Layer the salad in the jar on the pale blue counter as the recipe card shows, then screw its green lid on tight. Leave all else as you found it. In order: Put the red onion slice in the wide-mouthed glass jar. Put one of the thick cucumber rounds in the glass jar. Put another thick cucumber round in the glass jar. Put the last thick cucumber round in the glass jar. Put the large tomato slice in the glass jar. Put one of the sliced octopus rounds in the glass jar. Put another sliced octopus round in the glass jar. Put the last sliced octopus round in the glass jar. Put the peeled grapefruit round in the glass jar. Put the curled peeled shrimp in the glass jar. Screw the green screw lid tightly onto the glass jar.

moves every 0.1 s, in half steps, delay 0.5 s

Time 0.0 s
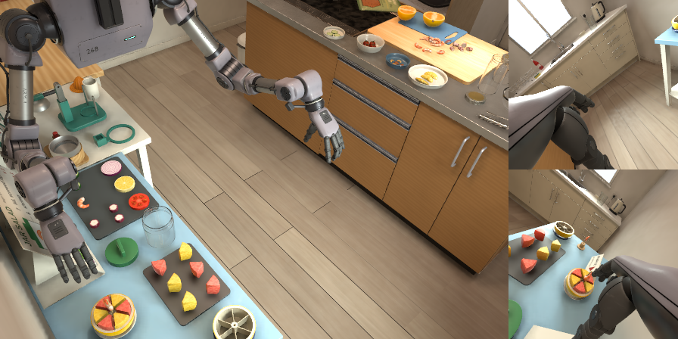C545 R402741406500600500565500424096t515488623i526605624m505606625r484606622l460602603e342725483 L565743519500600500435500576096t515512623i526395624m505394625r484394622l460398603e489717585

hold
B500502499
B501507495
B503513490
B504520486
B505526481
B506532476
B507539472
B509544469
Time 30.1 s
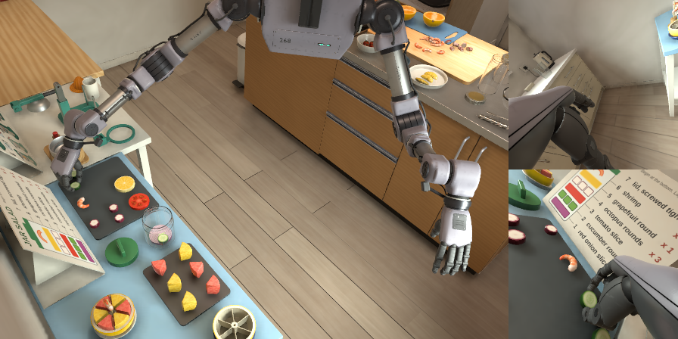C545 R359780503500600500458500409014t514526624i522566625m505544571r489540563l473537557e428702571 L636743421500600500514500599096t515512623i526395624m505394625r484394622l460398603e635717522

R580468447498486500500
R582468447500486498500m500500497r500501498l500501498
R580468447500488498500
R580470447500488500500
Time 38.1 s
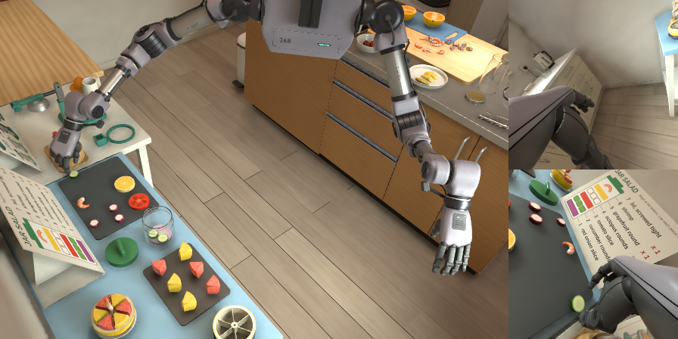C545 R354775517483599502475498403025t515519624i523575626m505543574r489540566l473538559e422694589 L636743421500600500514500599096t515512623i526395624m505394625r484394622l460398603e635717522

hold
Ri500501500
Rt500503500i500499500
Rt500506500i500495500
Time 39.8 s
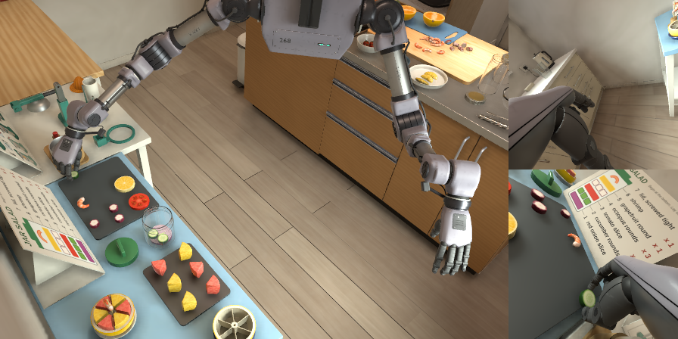C545 R353781517483598502475498403014t515527624i522569625m505544573r489540565l473538559e425699583 L636743421500600500514500599096t515512623i526395624m505394625r484394622l460398603e635717522

R575458454500470500500m500500497r500501497l500501498
R584468447498468498500
R589472444498466498500t503510498m500500497r500501498l500501498
R586472445500466498500
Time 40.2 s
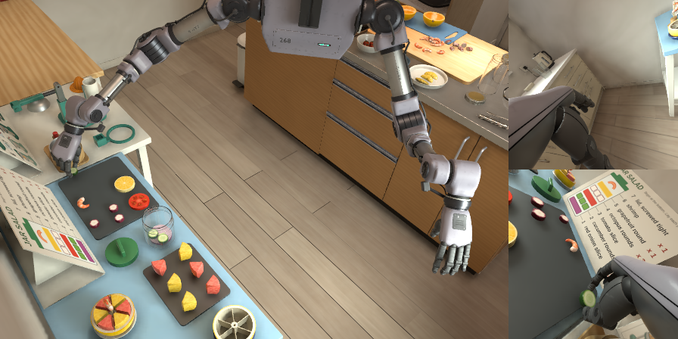C545 R355775516483598502477498403013t514527624i522567625m505544569r489540561l473538556e423695587 L636743421500600500514500599096t515512623i526395624m505394625r484394622l460398603e635717522

R584472445500466500500m500501497r500501498l500501498
R585472443500464500500
R587472443500464498500
R585472443498466498500
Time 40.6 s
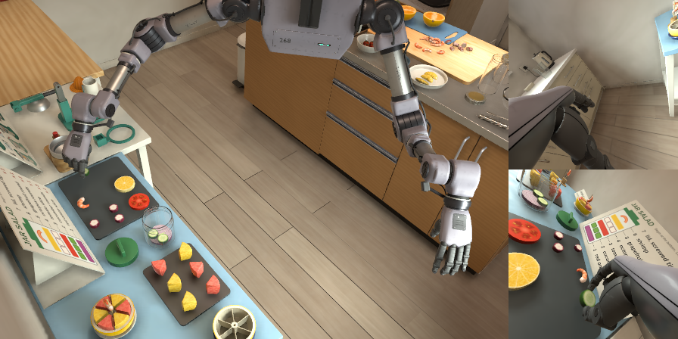C545 R371766505483598498498497400013t514528624i522567625m505544566r488541558l473539553e419688593 L636743421500600500514500599096t515512623i526395624m505394625r484394622l460398603e635717522

R585472443498466498500
R584472445500466498500
R586472445500466500500
R585476443500468500500
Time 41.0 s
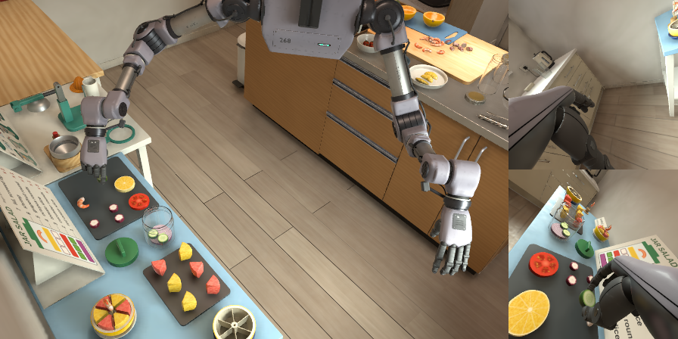C545 R390760493483598494525498403014t515527624i522567625m505545563r488542556l472540551e420689592 L636743421500600500514500599096t515512623i526395624m505394625r484394622l460398603e635717522

R587482443500468500500
R587490441500468500500
R584498445500470500500
R582500447502472498500
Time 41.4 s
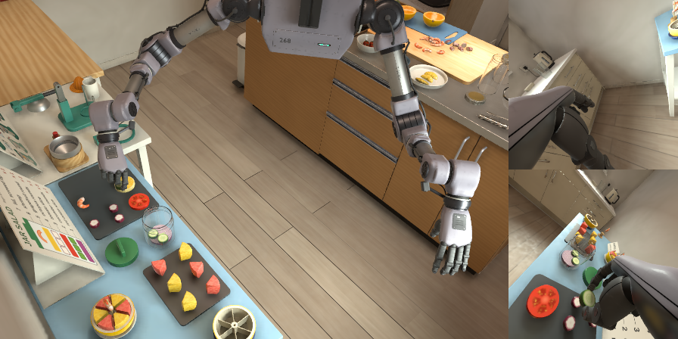C545 R409754481486598489549497413014t515527624i522567625m505545563r488542556l472540551e425698584 L636743421500600500514500599096t515512623i526395624m505394625r484394622l460398603e635717522

R569500455502478500500
R547500466500484500500
R524502485
hold
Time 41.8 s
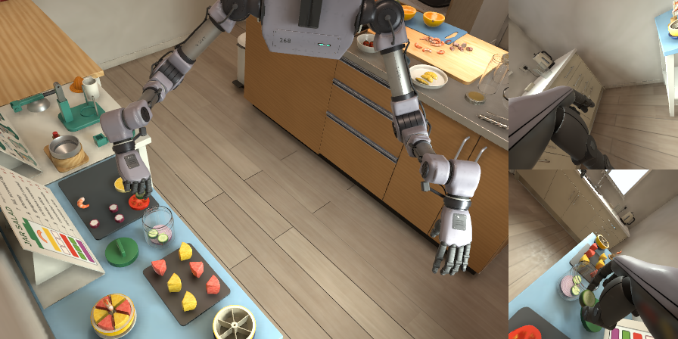C545 R428751468489598486569497427014t515527624i522567625m505545563r488542556l472540551e436710570 L636743421500600500514500599096t515512623i526395624m505394625r484394622l460398603e635717522

hold
hold
R504516501
R508530501
